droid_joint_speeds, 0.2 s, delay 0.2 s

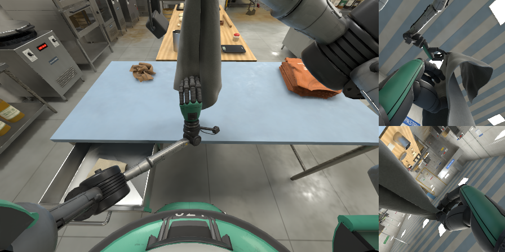R joints 101 11 -68 104 5 -106 -23, 526 -18 1364, 67 -74 3, 74 67 0, 0, tips 16 44 122, 21 58 125, 4 55 124, -13 53 122, -28 55 109. L joints 33 6 -60 68 -134 -87 127, 514 -18 1064, 86 6 51, 51 2 -86, 38, tips 15 -21 124, 21 -74 125, 4 -75 125, -13 -73 122, -27 -75 109. Torso joints 286. Base. Head 0 48. Camera 113 0 1333, 61 0 -80, 0 -100 0

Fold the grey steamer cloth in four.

[0.00, 0.00, 0.00, 0.00, 0.00, 0.00, 0.00, 1.00, 0.000, 0.000, 0.000, 0.000, 0.000, 0.000, 0.000, 0.000, 0.000, 0.000, 0.000, 0.000, 0.000, 0.000, 0.000, -0.01, 0.00, -0.01, -0.01, 0.00, -0.02, 0.00, 0.72, 0.000, -0.001, 0.002, 0.000, 0.018, 0.000, 0.000, 0.020, 0.000, 0.000, 0.006, 0.000, 0.000, 0.006, 0.000, 0.000, 0.000, 0.000, 0.00, 0.00, 0.00]
